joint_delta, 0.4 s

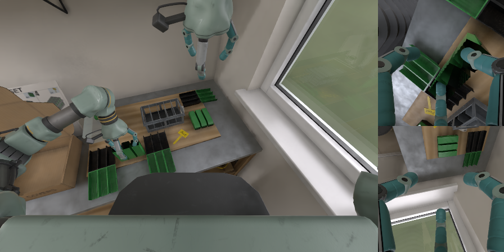R joints 129 18 -95 103 148 -112 135, 445 -41 489, 28 -8 -96, 93 -24 29, 75, tips 0 -46 147, 39 22 147, -39 23 147. L joints 50 53 -57 112 134 -130 0, 364 276 136, -31 -10 -95, 17 97 -16, 68, tips 0 41 147, 37 -21 147, -36 -21 147. Torso joints 473. Base. Head 0 54. Camera 99 2 678, 58 0 -81, 0 -100 0

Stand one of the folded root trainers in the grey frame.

R500500500499500500500501t500500500i500500500m500500500 L493494510469492501473476t500489500i488507500m509505500 B500500500 E500500
